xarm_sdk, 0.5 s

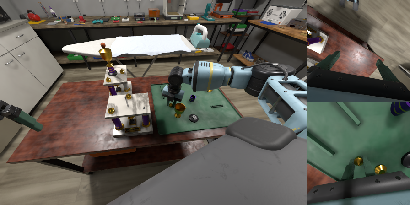R 528 -309 18, 0 0 -100, -78 -62 0, 26. L 477 265 246, 0 0 -100, 0 100 0, 110. Base. Head -26 49. Camera 207 -34 512, 59 -28 -76, -44 -90 0
right.set_servo_cartesian([527.7, -309.0, 18.5, 179.9, -0.1, -51.7])
right.set_gripper_position(204)
left.set_servo_cartesian([476.8, 264.7, 246.0, 180.0, 0.0, 180.0])
left.set_gripper_position(850)
base.move(0.0, 0.0, 0.0)
head.move(-25.9, 49.2)

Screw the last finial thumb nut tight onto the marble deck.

right.set_servo_cartesian([527.5, -309.3, 56.6, 180.3, 0.2, -50.2])
right.set_gripper_position(155)
base.move(-0.1, -0.1, 0.0)
